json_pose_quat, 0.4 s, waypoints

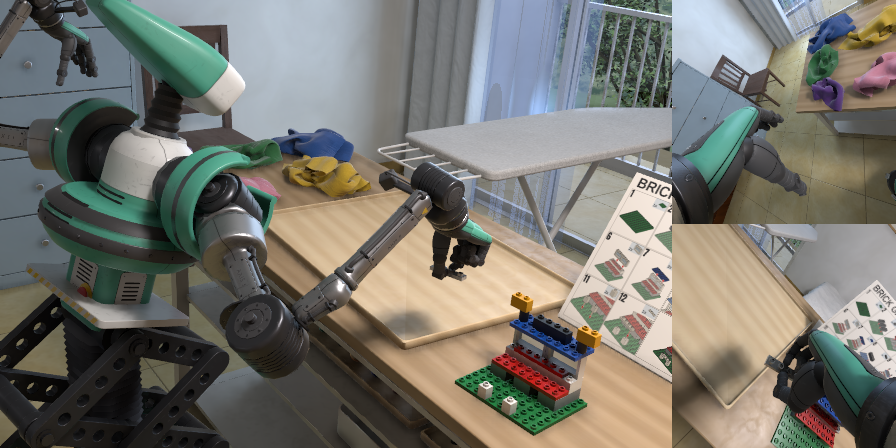R 335 -522 128, 0 4 -100, 99 10 0, 4, tips 18 33 106, 18 59 107, 7 45 63, -10 43 55, -22 42 51. L 196 471 289, -2 0 -100, -90 -43 2, 96, tips 15 12 123, 21 -106 124, 4 -106 125, -13 -107 122, -28 -104 102. Base. Camera -658 -1230 719, 66 65 -39, 72 -70 5
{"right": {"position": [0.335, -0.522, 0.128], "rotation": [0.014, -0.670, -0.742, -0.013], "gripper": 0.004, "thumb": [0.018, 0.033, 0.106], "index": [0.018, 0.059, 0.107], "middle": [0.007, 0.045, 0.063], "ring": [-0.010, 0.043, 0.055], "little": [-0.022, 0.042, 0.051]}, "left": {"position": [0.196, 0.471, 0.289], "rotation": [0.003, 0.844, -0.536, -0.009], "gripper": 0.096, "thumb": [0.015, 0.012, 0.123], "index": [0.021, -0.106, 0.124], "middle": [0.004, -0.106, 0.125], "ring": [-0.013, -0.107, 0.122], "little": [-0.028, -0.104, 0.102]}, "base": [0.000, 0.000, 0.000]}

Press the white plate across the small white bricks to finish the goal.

{"right": {"position": [0.273, -0.652, 0.089], "rotation": [0.015, -0.721, -0.693, -0.018], "gripper": 0.000, "thumb": [0.018, 0.038, 0.104], "index": [0.020, 0.052, 0.104], "ring": [-0.010, 0.044, 0.055]}}
